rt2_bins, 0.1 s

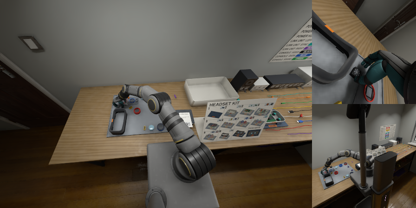R 518 400 822, 0 0 -100, 16 99 1, 38, tips 12 14 105, 18 64 105, 3 64 105. Base. Head -5 55. Camera 12 153 1537, 57 -5 -82, -9 -100 0

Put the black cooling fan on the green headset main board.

0 128 128 124 128 128 128 135 128 128 128 128 128 128 128 128 128 128 128 128 128 128
